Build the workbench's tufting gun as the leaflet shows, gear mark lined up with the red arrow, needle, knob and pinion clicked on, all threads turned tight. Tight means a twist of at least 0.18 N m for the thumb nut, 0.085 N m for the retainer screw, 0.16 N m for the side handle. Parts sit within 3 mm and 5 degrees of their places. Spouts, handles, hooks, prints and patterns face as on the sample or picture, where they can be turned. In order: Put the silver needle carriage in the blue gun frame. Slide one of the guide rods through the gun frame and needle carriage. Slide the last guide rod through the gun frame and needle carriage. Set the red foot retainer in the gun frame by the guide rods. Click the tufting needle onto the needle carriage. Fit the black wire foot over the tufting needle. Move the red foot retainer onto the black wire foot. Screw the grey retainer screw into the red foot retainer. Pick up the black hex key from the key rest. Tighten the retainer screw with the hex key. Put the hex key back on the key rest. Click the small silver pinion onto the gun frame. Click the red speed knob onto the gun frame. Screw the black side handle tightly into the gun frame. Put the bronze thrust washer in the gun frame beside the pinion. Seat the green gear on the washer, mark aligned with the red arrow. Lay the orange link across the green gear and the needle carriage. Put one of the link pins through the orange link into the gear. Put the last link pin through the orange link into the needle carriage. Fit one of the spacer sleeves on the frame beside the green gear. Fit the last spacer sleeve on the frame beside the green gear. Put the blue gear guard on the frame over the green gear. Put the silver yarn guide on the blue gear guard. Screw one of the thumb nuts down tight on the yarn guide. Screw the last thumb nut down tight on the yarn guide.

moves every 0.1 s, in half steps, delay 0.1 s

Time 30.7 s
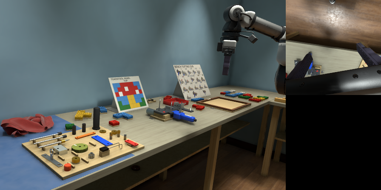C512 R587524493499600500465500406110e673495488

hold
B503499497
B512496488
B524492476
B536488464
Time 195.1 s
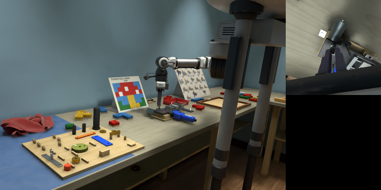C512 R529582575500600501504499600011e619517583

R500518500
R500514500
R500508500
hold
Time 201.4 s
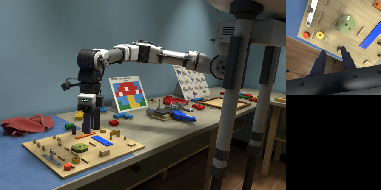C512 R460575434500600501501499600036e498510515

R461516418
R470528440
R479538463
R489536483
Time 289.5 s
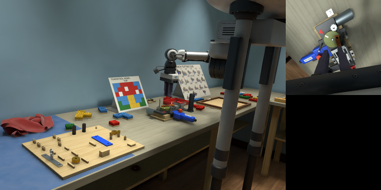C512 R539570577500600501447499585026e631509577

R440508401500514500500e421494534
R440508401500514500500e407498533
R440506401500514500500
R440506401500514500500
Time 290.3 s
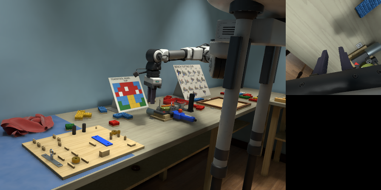C512 R514572537500600500464500593027e591506588

R437506402500512500500e367502483
R438506401500512502500e371506474
R440506401500514502500e371508462
R440504401500514502500
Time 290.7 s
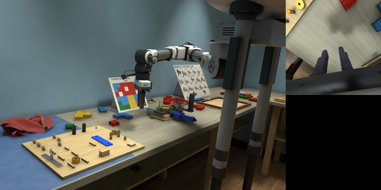C512 R501573517500600500473500596027e564507585

R440506401500514500500
R439506403500514500500
R444508410500512502500
R451510422498510502500
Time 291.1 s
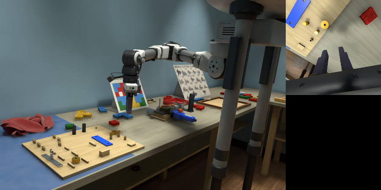C512 R489574497500600501482499598027e539507575

R465524443498508502500
R477536464
R487536483500502500500
R495526493
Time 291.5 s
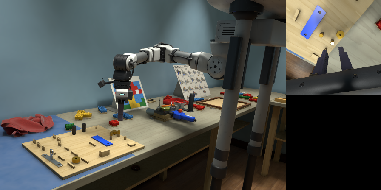C512 R482580486500600500487500599027e526509565

R500514500
hold
hold
hold
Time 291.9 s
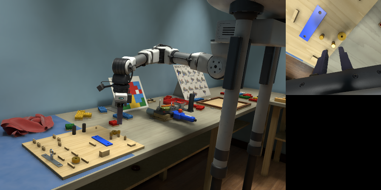C512 R482583486500600500487500599027e525511565

R498518500
R498538500
R500548500
R502544500
R502534500
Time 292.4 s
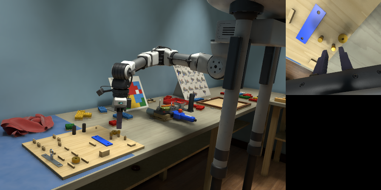C512 R482589486500600500487500599027e525514564

R500524500
hold
R500504500
hold
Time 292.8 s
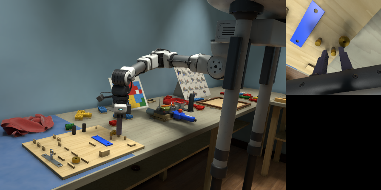C512 R482594486500600500487500599027e524517564

R500500500500500502473
hold
hold
hold
hold
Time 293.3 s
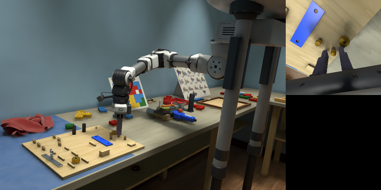C512 R482594486499600500487500599027e525517564

hold
hold
hold
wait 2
R500478500
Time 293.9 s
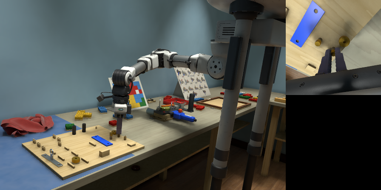C512 R482594486499600500487500599011e525517564

R500454502
R505428507e510470508
R511416517
R521422537500502498500
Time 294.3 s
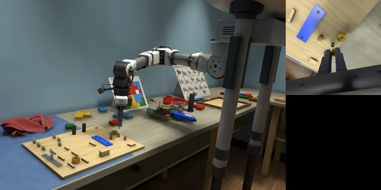C512 R483583487499600500487500599011e526513565

R532442558500504498500
R544462579500504500500
R551476593500504500500
R556484600500506498500
